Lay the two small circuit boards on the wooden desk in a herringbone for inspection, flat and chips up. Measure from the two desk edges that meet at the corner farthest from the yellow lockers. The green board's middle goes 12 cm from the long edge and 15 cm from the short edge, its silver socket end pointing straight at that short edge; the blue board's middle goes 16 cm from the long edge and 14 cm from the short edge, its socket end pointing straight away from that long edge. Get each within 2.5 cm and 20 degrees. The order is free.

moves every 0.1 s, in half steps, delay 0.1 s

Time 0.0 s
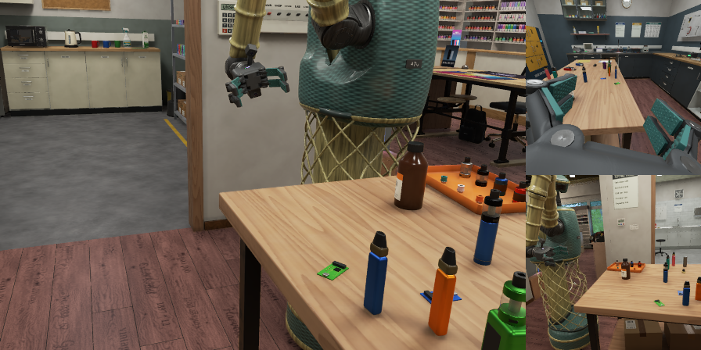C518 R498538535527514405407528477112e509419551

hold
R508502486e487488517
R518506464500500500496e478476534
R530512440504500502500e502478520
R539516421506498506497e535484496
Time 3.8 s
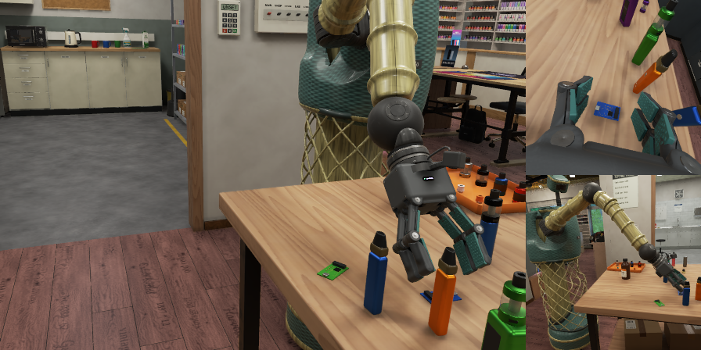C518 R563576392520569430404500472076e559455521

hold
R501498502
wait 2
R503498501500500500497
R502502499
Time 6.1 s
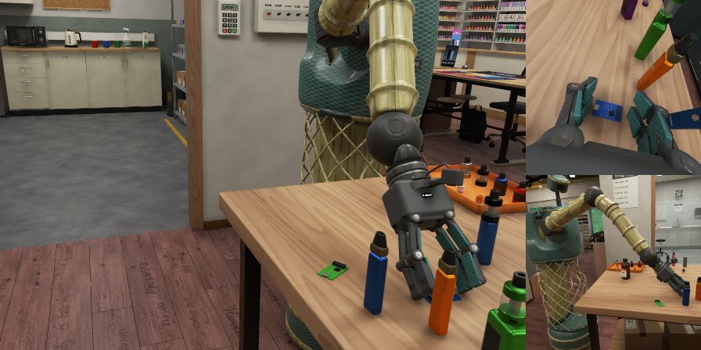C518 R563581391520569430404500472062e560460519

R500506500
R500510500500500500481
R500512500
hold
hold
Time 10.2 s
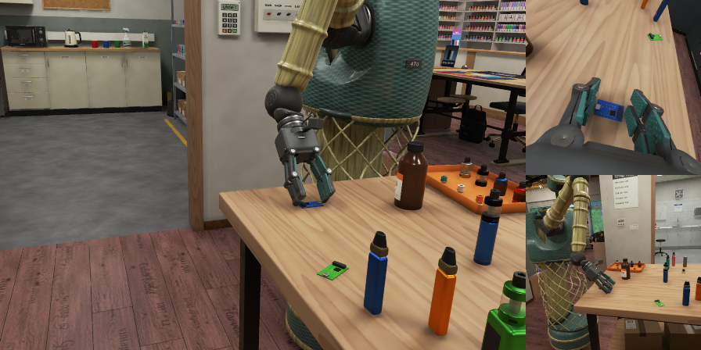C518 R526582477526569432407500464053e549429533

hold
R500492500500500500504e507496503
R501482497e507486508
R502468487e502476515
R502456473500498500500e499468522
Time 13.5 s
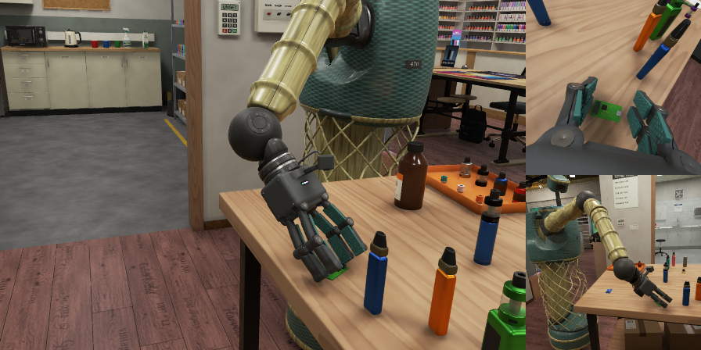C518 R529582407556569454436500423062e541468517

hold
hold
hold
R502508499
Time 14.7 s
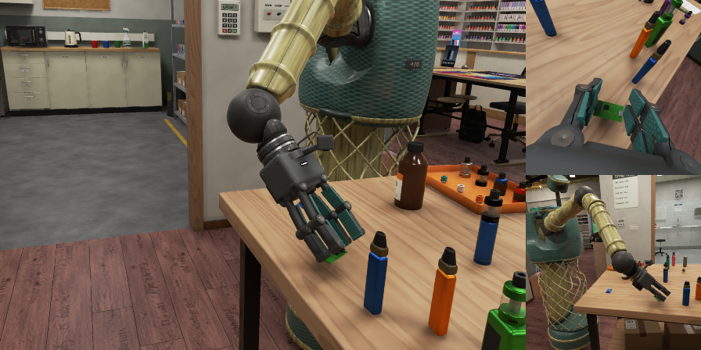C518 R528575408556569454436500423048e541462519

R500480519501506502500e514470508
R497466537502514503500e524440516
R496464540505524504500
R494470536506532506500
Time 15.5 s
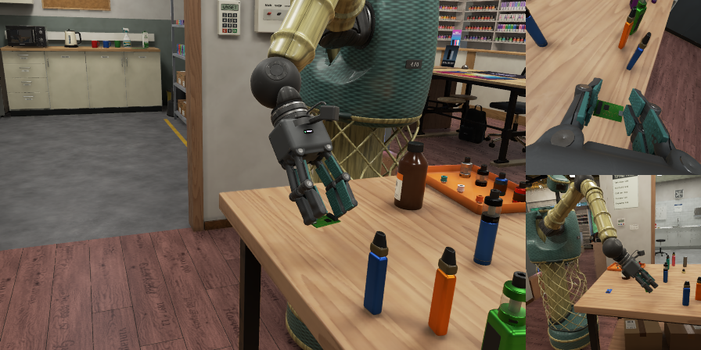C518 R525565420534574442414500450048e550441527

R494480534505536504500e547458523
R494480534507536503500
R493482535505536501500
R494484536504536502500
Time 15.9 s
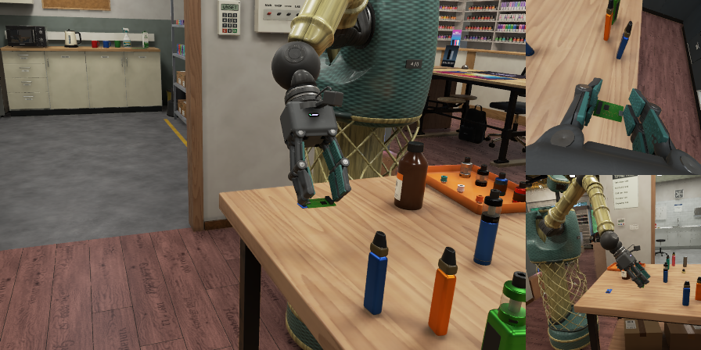C518 R523560428514577438402500479048e562429533

R494486536503536501500e545474520
R495488535503536501500e549478520
R495494538503536501500e548484518
R493496539503536501500e551490516
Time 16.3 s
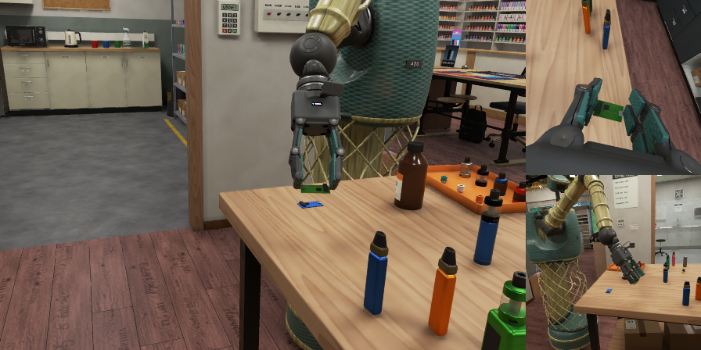C518 R522558435499578437400500503048e569425536

R493498539501536502500e557496513
R493502539501536502500e560502511
R493508539498536501500e565512508
R494510536498536501500e564518506
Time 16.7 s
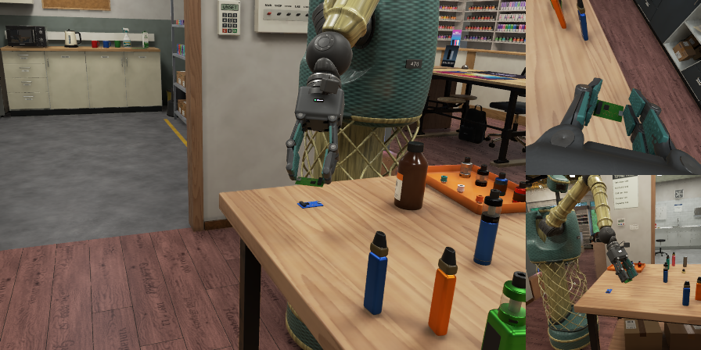C518 R520559445480578441406500533048e585425540

R494514536498536501500e568526504
R494514536498536504500e568530504
R494518536496536505500e567534502
R496520533496536505500e561538501
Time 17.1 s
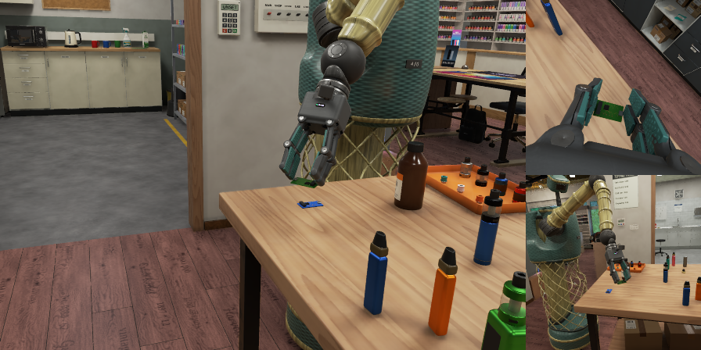C518 R518562453463576447418500558048e599431540

R493522532496536505500e558542500
R492522530496536505500e554544500
R494524529496536505500
R497526530497536507500
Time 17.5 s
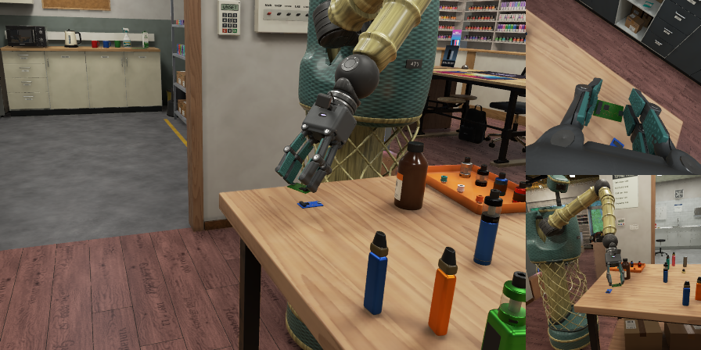C518 R517567459449574456435500576048e608438540

R495526531497536507500e527536495
R494528529497534507500e515530494
R493534532497530507500e508528490
R494540534498524504500e504530488
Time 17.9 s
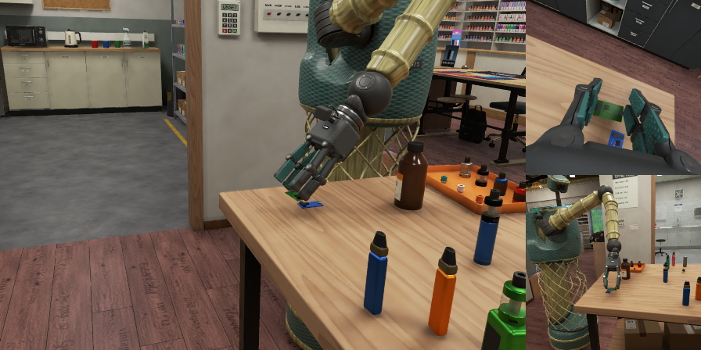C518 R516573466436570470457500590048e615446540

R497538525499512503500e502528487
R499534514e498522489
R499522505
R498510501500500500510
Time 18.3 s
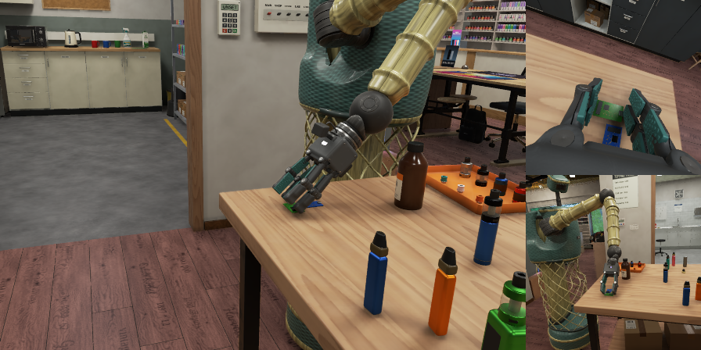C518 R515581470432569475465500594048e616452537

R500502500500500500506
hold
hold
hold
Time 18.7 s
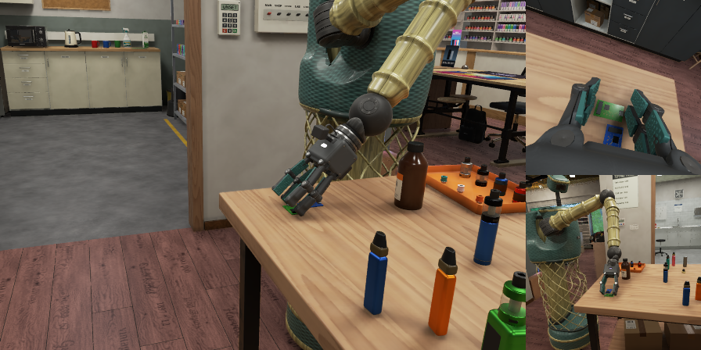C518 R515582470432569474465500594054e616453537

hold
R499492503500500500503
R501482502500500500514
R505466501
R512452504500500500525
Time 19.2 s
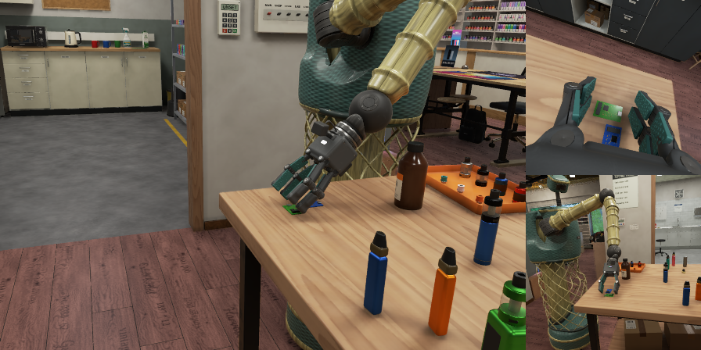C518 R515579470432569474465500594068e616452537

R527440510
R540434516500500500529
R543438517
R539448514502502499510
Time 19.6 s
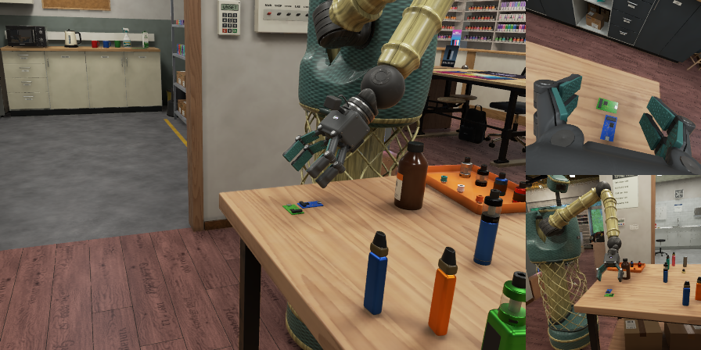C518 R522566473433569474464501593108e616439544

R531462512e489450528
R521472508500500500500e486460520
R512486504
hold
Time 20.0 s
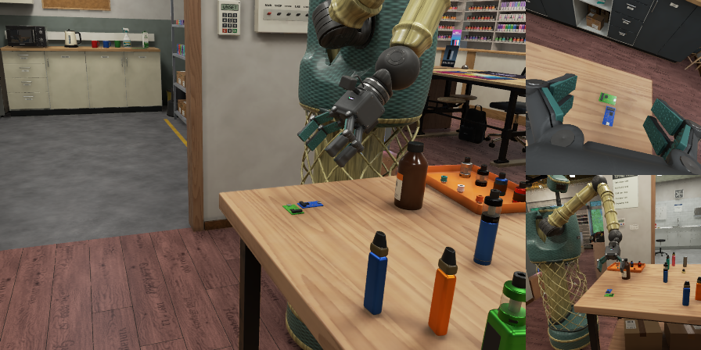C518 R528558475433569474465500594112e615428551

hold
hold
hold
hold
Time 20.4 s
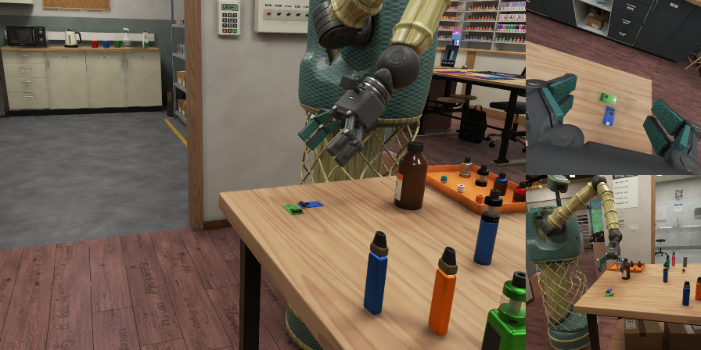C518 R528558475433569474465500594112e614427551

hold
hold
hold
R501498502
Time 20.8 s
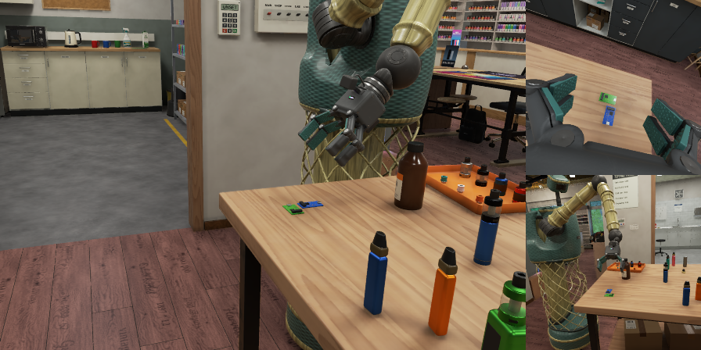C518 R528558475433569474465500594112e614427551

hold
hold
hold
hold
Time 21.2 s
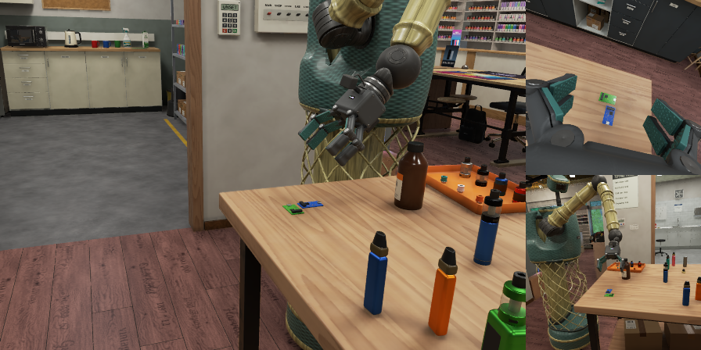C518 R528558475433569474465500594112e614427551

done
